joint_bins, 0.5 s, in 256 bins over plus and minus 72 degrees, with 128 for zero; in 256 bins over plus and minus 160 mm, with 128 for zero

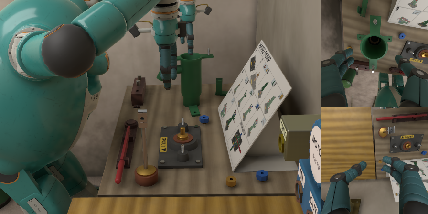R joints 112 90 -59 122 117 -102 -28, 379 -261 336, 1 1 -100, 0 100 1, 36, tips 0 -27 145, 12 26 146, -12 26 146. L joints 88 87 -52 119 -79 96 -26, 422 291 231, 0 2 -100, 15 -99 -2, 96, tips 0 57 146, 12 -56 146, -12 -56 147. Torso joints 425. Base. Camera 437 -1281 757, -7 90 -44, 100 6 -4

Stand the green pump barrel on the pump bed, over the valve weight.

128 128 128 128 128 128 128 74 128 128 128 128 128 128 128 128 128 118 127 124 130 119 119 128 195 128 128 128 128 128 128 128 128 128 128 128 128 128
